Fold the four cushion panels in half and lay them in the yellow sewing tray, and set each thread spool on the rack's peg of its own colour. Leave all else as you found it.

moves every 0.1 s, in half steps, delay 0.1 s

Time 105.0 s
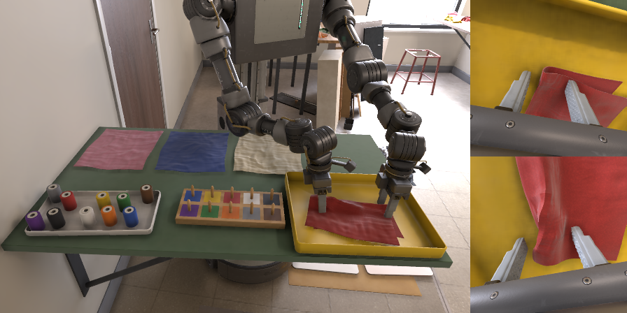C534 R570662429517598497494498400063e512622490 L616663423500600497494497400050e611586498

hold
hold
hold
R500500500500500500491 L500500500500500500492
hold
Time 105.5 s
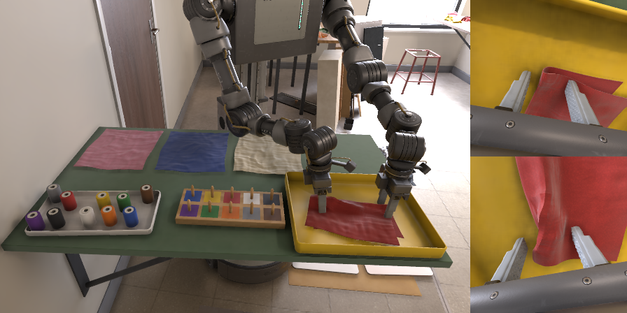C534 R570662429517598497494498400063e512622490 L616663423500600497494497400050e611586498

hold
hold
R500500500500500500491 L500500500500500500493
hold
R500500500500500500491 L500500500500500500493
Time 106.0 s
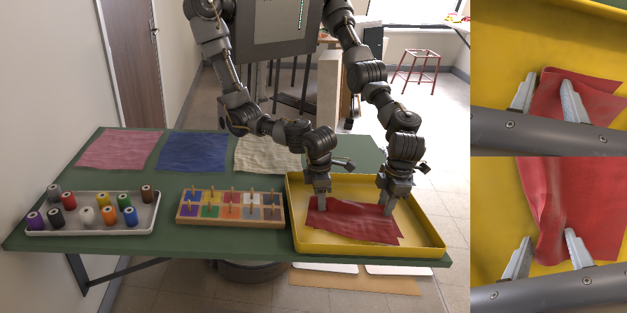C534 R570662429517598497494498400045e512622490 L616663423500600497494497400035e611586498

hold
hold
hold
R500500500500500500490 L500500500500500500490
L500500500500500500490
L500500500500500500503
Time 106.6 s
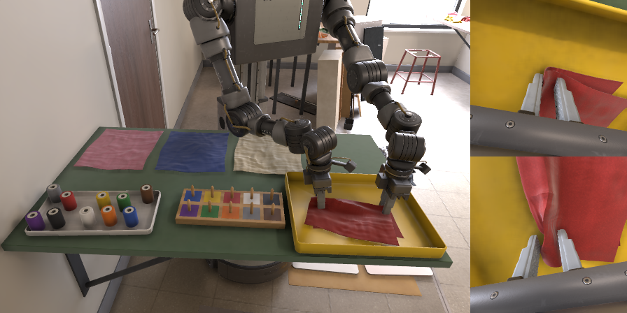C534 R570662429517598497494498400026e512622490 L616663423500600497494497400018e611586498

hold
hold
R500500500500500500490 L500500502500500500490
R500500500500500500490 L500500502500500500490
L500500500500500500490
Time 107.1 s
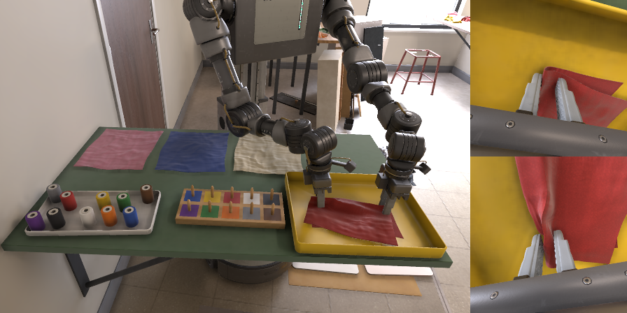C534 R570662429517598497494498400016e512622490 L616663423500600497494497400020e611586498

hold
L500500500500500500503
hold
R500500500500500500492 L500500502500500500493
hold
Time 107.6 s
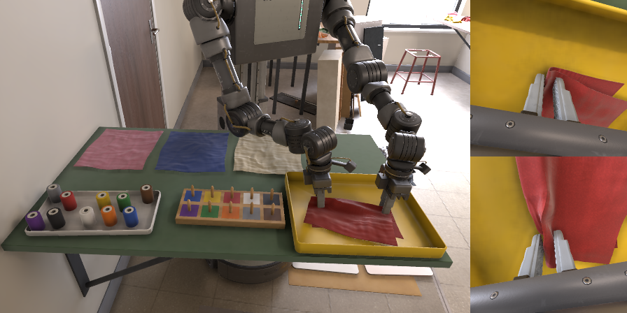C534 R570662429517598497494498400010e512622490 L616663423500600497494497400014e611586498

hold
hold
L500500500500500500504
hold
L500500500500500500495
hold
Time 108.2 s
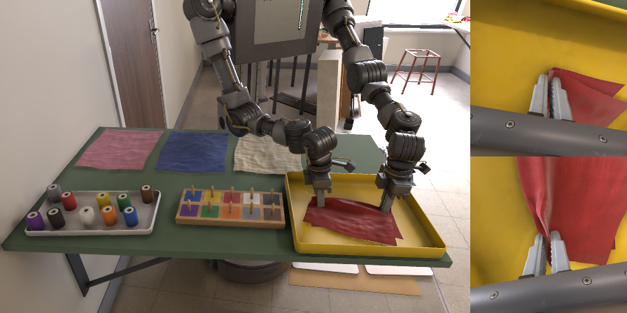C534 R570662429517598497494498400009e512622490 L616663423500600497494497400008e611586498

hold
hold
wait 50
R500494502498500502500 L500492500498500500500
R500488502494500503500 L500484502494500499500
R500480504490502503500 L501476506490500501500
